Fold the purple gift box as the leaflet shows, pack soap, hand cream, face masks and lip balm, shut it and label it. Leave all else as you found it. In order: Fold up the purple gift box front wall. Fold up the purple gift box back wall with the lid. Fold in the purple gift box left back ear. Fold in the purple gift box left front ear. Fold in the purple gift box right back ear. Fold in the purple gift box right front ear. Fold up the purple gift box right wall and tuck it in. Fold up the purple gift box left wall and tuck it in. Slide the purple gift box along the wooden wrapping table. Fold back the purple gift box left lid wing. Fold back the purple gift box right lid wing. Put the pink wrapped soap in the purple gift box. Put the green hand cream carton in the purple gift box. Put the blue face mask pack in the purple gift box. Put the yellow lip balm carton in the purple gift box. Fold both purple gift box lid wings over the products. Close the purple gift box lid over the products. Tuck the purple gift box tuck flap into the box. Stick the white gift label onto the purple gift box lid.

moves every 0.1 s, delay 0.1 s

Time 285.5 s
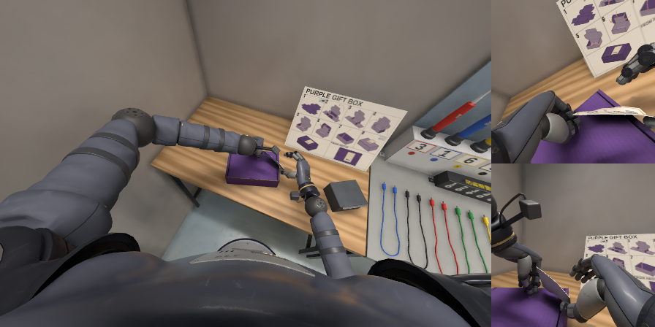C559 R545647347447553566534442574051t515512624i521578625m504578625r488579622l472581609e570625217 L518655360512599497474500403000t515459624i521449626m504452624r487449621l472447609e434571323 E505559

R498513515502498502500
R497513505t500502500 L498502499
R498508501500501500500t500502500e495501502 L492501501i500503499
Rt497500500e499501500 L487501501e490496500
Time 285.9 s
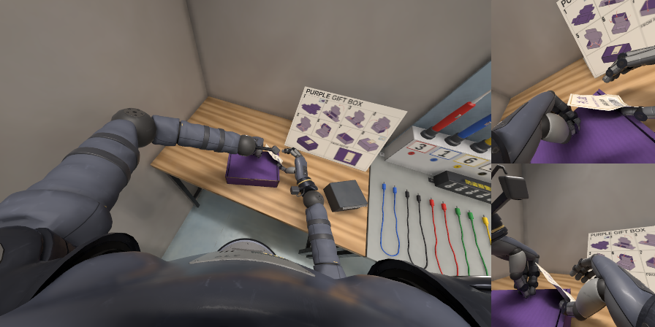C559 R544652353443549566534441573048t518515624i521579625m504578625r488579622l472581609e560628227 L518655360512599497474500403000t515459624i521449626m504452624r487449621l472447609e434572323 E505559

R499503501 L488501491i499503499e489497499
Rt495498501 L493502479i499503499e490502497
L497502472e491505496
Rt494496500 L498502469e493507496
